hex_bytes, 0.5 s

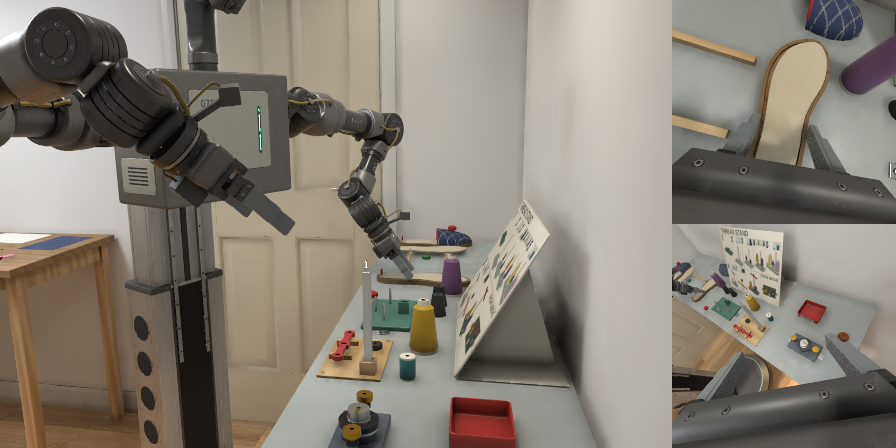R -97 119 726, 62 67 41, 51 5 -86, 110. L 194 434 1582, 57 81 -9, -15 0 -99, 64. Base. Camera 464, -1 18 98, 100 3 0

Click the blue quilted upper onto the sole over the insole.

8008008008008008000008808007857F07FF8170CF800800800
